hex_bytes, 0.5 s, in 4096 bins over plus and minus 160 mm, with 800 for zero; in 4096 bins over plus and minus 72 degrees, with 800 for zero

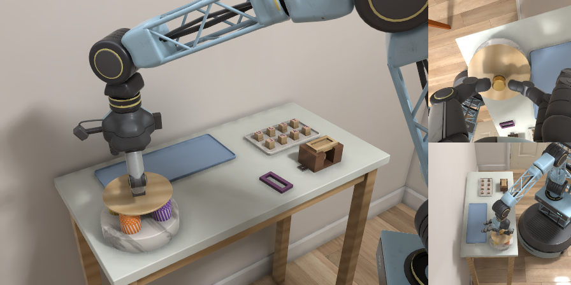R -170 554 759, 0 100 0, -28 0 96, 32, tips 0 -29 157, 30 122 159, 0 26 160, -30 124 158. Camera 676, 0 52 86, 100 1 0

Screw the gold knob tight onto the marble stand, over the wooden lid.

8067FE7F87F780B2D0CA68008008008008077F3800800800800800800
